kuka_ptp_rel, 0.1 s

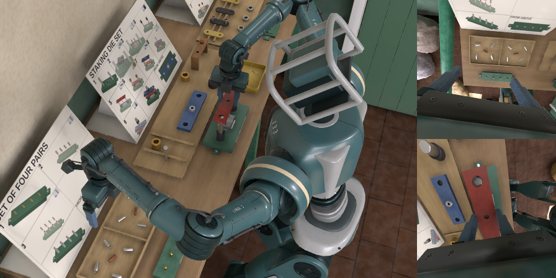R joints 110 47 -105 125 -79 82 -23, 357 -157 138, 0 0 -100, -99 -15 0, 40. L joints -19 119 28 92 118 -95 15, 411 436 282, 0 0 -100, 0 -100 0, 110. Torso joints 386. Base. Camera -191 1102 1608, 28 -57 -77, -89 -46 2

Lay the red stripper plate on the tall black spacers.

R: PTP_REL {A1 -0.27, A2 -0.03, A3 -0.11, A4 0.02, A5 -0.33, A6 -0.16, A7 -0.42}
R: GRIP(0.0)
